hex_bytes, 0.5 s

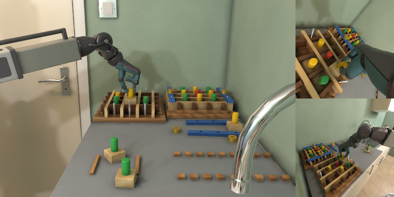R -70 299 1118, 3 100 -1, 92 -2 38, 1, tips 15 33 121, 16 64 122, 7 33 70, -8 29 65, -17 31 56. Base. Camera 1338, 0 29 96, 100 -1 0

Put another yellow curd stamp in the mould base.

8047FC89F800800800FFA800800800800800800800800800800800800800800800800800800
